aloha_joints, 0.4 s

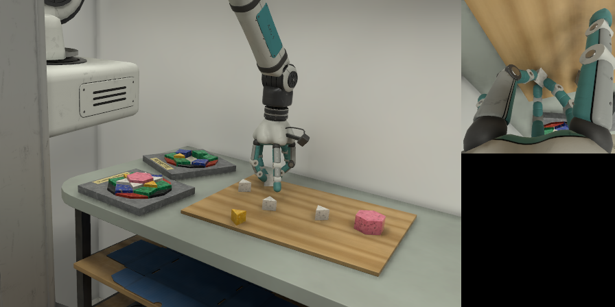R joints 15 65 73 0 42 -114, 674 -169 34, 0 0 -100, -15 99 0, 18, tips 0 -16 145, 104 -34 137, 11 14 146, -11 14 146, -105 -34 136. Torso joints 842. Base. Camera -445 -509 416, 89 36 -27, 39 -92 7
[0.269, 1.137, 1.275, -0.001, 0.730, -1.994, 0.12, 0.000, -0.016, 0.145, 0.104, -0.034, 0.137, 0.011, 0.014, 0.146, -0.011, 0.014, 0.146, -0.105, -0.034, 0.136, 0.842, 0.000, 0.000, 0.000]

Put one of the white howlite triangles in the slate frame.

[0.200, 1.103, 1.358, -0.271, 0.639, -1.710, 0.02, 0.000, -0.012, 0.143, 0.100, -0.032, 0.140, 0.007, 0.010, 0.144, -0.007, 0.010, 0.143, -0.098, -0.032, 0.141, 0.842, 0.000, 0.000, 0.000]
